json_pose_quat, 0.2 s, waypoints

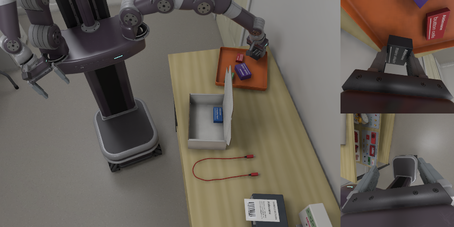R 270 -208 257, 28 31 -91, 12 -95 -29, 94. L 257 766 59, -14 34 -93, -91 -41 -1, 47. Base. Camera 1128 -5 1115, -54 17 -83, 36 93 -5
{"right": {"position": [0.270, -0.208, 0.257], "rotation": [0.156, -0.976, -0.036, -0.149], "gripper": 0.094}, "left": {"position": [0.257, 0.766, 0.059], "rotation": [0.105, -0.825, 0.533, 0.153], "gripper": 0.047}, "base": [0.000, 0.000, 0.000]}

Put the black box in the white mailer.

{"right": {"position": [0.270, -0.209, 0.257], "rotation": [0.157, -0.976, -0.036, -0.149]}, "left": {"position": [0.262, 0.751, 0.104], "rotation": [0.119, -0.819, 0.542, 0.148], "gripper": 0.043}}
